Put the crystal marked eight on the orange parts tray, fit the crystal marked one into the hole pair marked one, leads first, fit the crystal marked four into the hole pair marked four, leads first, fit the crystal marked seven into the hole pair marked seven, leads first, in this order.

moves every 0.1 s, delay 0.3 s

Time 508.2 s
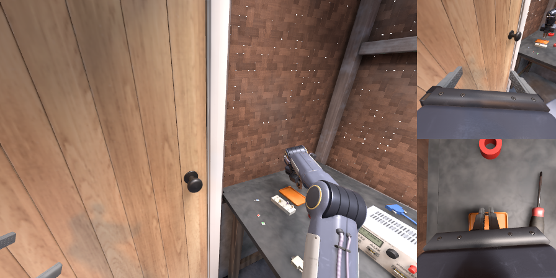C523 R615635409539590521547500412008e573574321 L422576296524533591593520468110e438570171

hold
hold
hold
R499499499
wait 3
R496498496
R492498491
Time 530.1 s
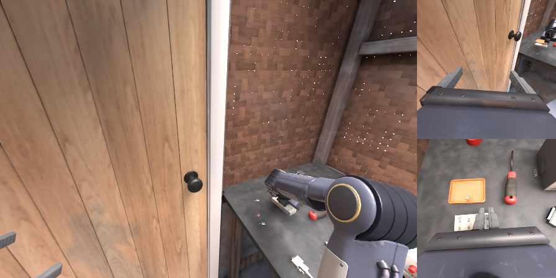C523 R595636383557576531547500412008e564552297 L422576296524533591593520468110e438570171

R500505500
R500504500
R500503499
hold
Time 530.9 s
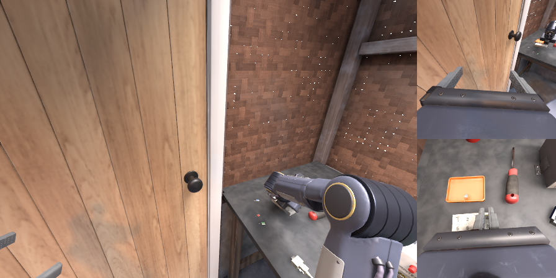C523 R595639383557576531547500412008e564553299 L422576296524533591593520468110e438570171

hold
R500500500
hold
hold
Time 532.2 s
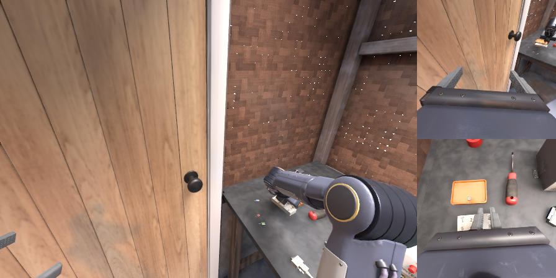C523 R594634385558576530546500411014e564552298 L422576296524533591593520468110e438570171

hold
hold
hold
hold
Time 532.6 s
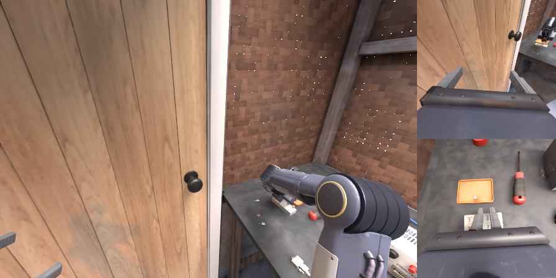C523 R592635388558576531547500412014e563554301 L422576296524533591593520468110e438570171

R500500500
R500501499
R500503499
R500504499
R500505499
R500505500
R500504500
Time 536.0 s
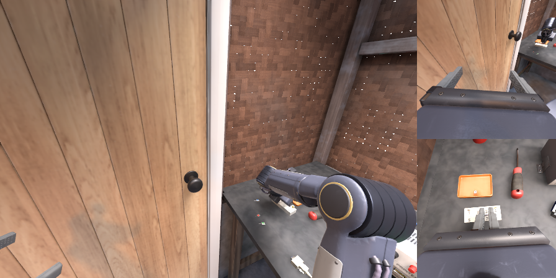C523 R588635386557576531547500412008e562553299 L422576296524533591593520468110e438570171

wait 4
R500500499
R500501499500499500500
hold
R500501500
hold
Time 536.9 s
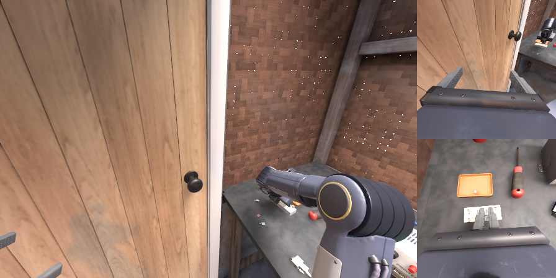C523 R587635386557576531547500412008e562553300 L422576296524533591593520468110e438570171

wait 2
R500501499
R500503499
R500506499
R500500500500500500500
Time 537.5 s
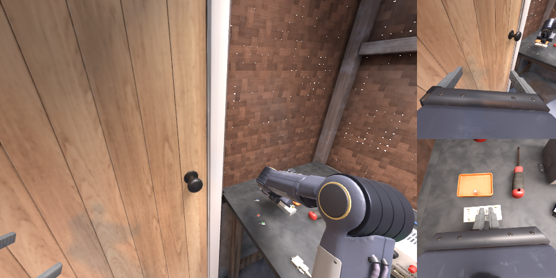C523 R588636386557576531548500412008e562553300 L422576296524533591593520468110e438570171

hold
hold
hold
hold
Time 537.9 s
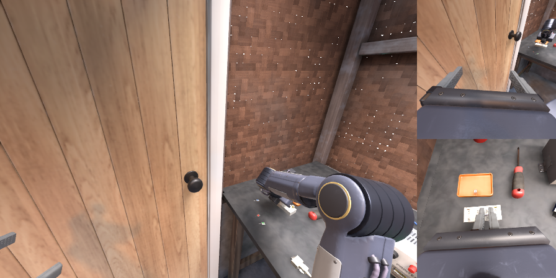C523 R589637381558575531546500411008e563554296 L422578294526533591592520467110e437572170

hold
hold
R500498499
hold
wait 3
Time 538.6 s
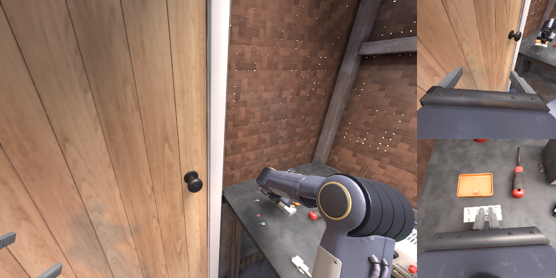C523 R588636386557576531548500412008e562553300 L422576296524533591593520468110e438570171

R500500500
hold
R500501499
hold
R500500499499500501500
hold
R500499500500500500500
hold
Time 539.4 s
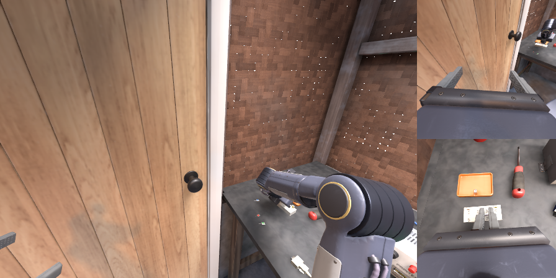C523 R587636386557576531548500412008e562553300 L422576296524533591593520468110e438570171

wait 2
R500501499
R500503499
R500504499
R500505500
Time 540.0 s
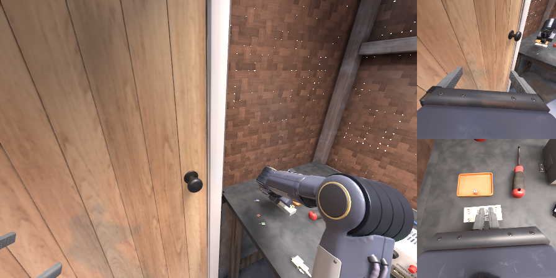C523 R587636386557576531548500412008e562553300 L422576296524533591593520468110e438570171

R500505500
R500504499
R500502499
R500501499
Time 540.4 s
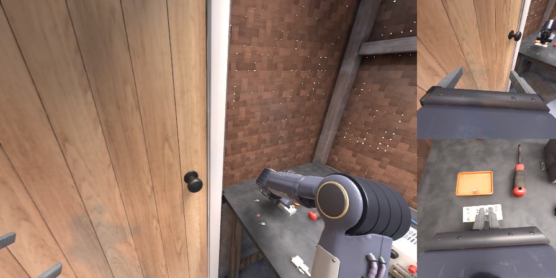C523 R587638386557576531548500412008e562553301 L422576296524533591593520468110e438570171

hold
hold
R500501499500500500529
hold
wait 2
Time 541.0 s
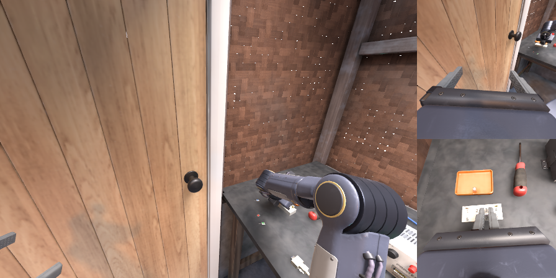C523 R587639386557576531548500412008e562553301 L422576296524533591593520468110e438570171

R501499500
hold
R500497500
R500494499
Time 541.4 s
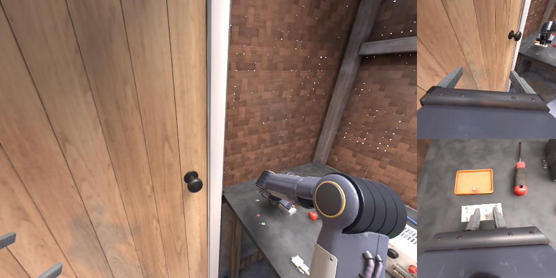C523 R587639386557576531548500412036e562553301 L422576296524533591593520468110e438570171

R499490499
R499485499
R497483497500499500500
R492483493500494500500
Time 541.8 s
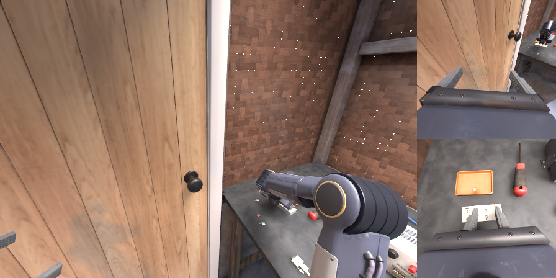C523 R588638386557576531548500412037e562553301 L422576296524533591593520468110e438570171

R487485489500489500500
R482489485500485500500
R479493483500483501500
R480495484500485500500
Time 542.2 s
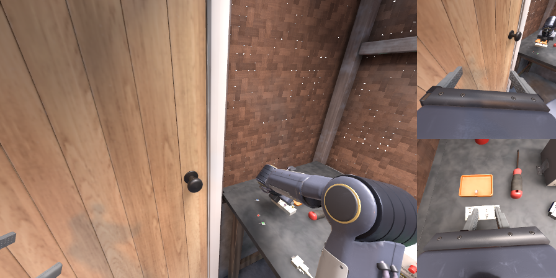C523 R586632384556576533551500414037e563551296 L422576296524533591593520468110e438570171

R485497487500489500500
R489498492500492500500
R494499495499495500500
hold
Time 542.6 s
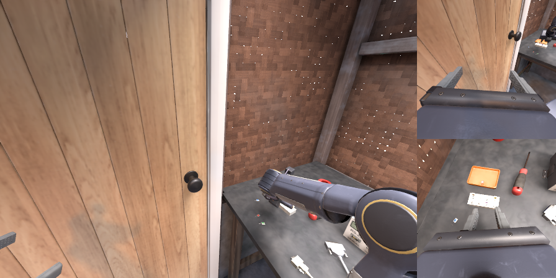C523 R578628378547576545569500428037e567548284 L422576296524533591593520468110e438570172

hold
hold
hold
hold
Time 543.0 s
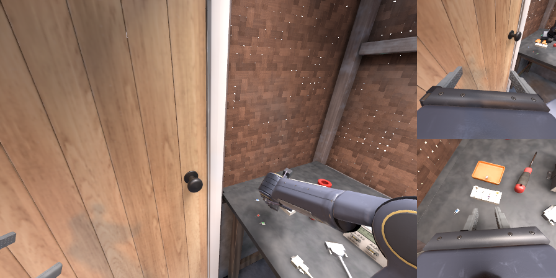C523 R574628375543576548575500434037e568547280 L422576296524533591593520468110e438570172

hold
hold
hold
hold
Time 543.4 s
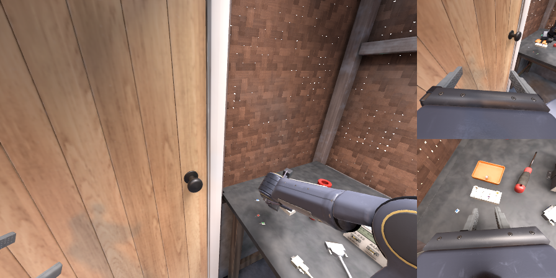C523 R574628375543576548575500434037e568547280 L422576296524533591593520468110e438570171

hold
hold
hold
hold
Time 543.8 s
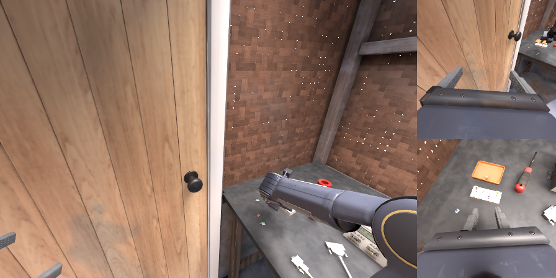C523 R574628375543576548575500434037e568547280 L422576296524533591593520468110e438570171

done
